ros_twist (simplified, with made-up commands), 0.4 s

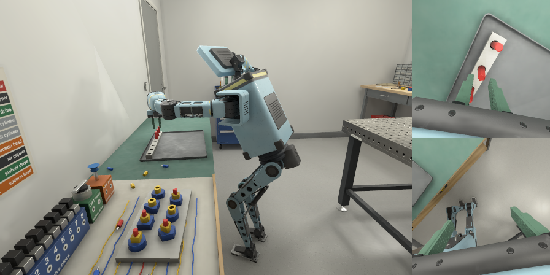R 307 -303 331, 0 0 -100, 0 -100 0, 110. L 640 208 95, 0 1 -100, -69 -73 0, 29. Base. Camera -424 1340 528, 48 -81 -33, -87 -49 -4

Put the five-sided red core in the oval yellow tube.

right_twist: {linear: {x: 0.000, y: 0.000, z: 0.000}, angular: {x: 0.00, y: 0.00, z: 0.00}}
right_gripper: {position: 0.110}
left_twist: {linear: {x: -0.001, y: 0.000, z: -0.044}, angular: {x: 0.00, y: 0.00, z: 0.00}}
left_gripper: {position: 0.029}
cmd_vel: {linear: {x: 0.000, y: 0.000}, angular: {z: 0.000}}
